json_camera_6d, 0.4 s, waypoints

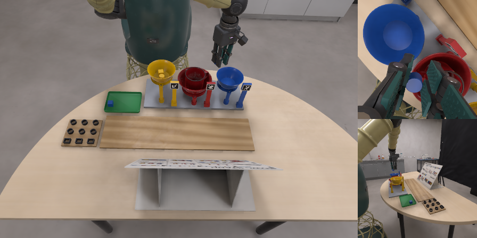R 167 -242 923, -4 59 81, -87 38 -32, 22. Camera 827, 4 -58 -81
{"arm": {"position": [0.167, -0.242, 0.923], "rotation": [0.496, 0.716, -0.491, -0.867, 0.379, -0.322], "gripper": 0.022}}

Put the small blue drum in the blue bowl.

{"arm": {"position": [0.219, -0.201, 0.988], "rotation": [0.494, 0.716, -0.493, -0.869, 0.382, -0.315], "gripper": 0.000}}
